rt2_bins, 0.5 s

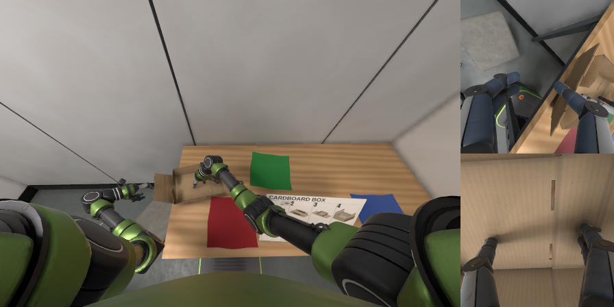R 483 150 16, 0 -1 -100, 27 -96 1, 126, tips 0 -75 145, 12 74 147, -12 74 147. L 413 470 72, 33 -28 -90, 50 -76 42, 55, tips 0 36 146, 12 -35 146, -12 -36 147. Base. Camera 101 1 907, 56 0 -83, -1 -100 0

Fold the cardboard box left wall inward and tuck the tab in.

0 128 128 128 128 128 128 19 128 128 128 128 128 128 128 128 128 131 112 130 128 129 128 144 128 128 128 128 128 128 128 128 128 128 128 128
